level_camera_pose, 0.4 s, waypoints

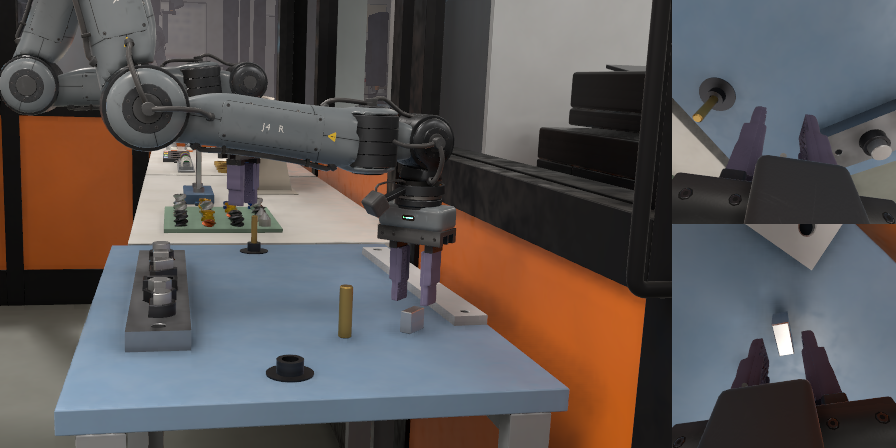R 116 280 1095, 0 100 0, 83 0 -56, 34. L -163 212 1489, 0 100 -1, -45 -1 -89, 34. Base. Camera 333, 1 17 99, 100 -3 0
R529570524500600500583500444034 L459553622500600499455499411034 B500500500

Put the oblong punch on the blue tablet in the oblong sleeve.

L466546655500600500466500406034
